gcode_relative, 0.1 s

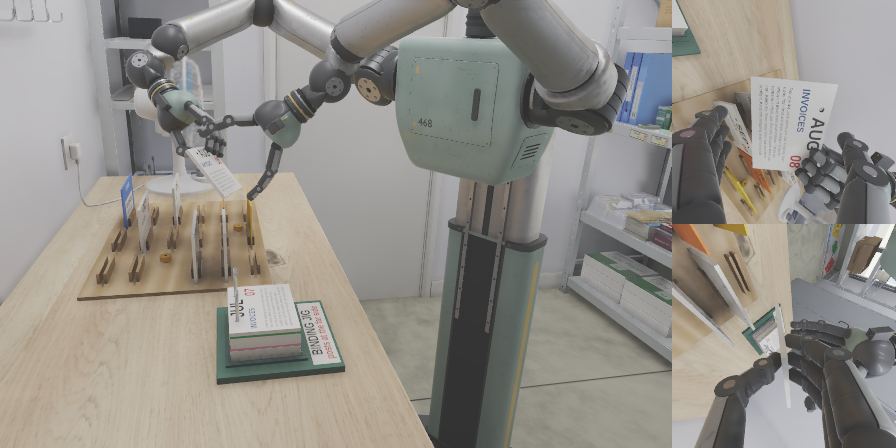R 499 -307 253, -14 78 -61, -60 42 68, 1, tips 0 -10 145, 23 9 146, 0 9 147, -23 10 146. L 503 -217 249, 61 -47 -64, 38 -53 75, 126, tips 0 73 145, 23 -71 147, 0 -71 147, -23 -71 147. Base. Camera 1026 614 485, -65 -68 -34, -73 68 3

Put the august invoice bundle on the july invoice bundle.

T1 G91 G1 X0.2 Y0.3 Z0.1 A0.1 B0.0 C-0.2 S0.0
T2 G91 G1 X0.3 Y-1.9 Z0.6 A-0.1 B-0.3 C0.0 S125.6
